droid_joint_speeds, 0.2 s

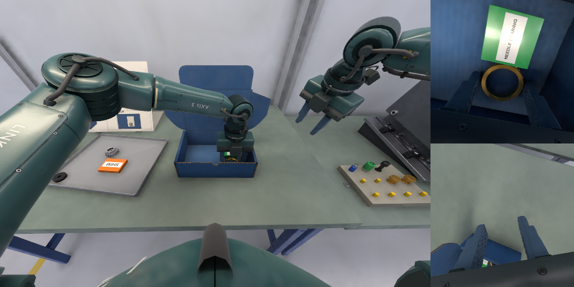R joints 125 58 -110 109 -81 85 -71, 465 -271 172, 25 -1 -97, -84 -50 -21, 43. L joints 105 -1 -113 79 -70 71 -107, 454 -61 19, 0 -1 -100, 0 -100 1, 60. Torso joints 251. Base. Head 0 41. Camera 113 0 407, 75 0 -66, 0 -100 0

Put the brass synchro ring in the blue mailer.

[0.00, 0.00, 0.00, 0.00, 0.00, 0.00, 0.00, 0.61, -0.01, -0.02, -0.01, -0.01, -0.01, 0.00, 0.00, 0.40, 0.000, 0.000, 0.000, 0.00, 0.00, 0.00]
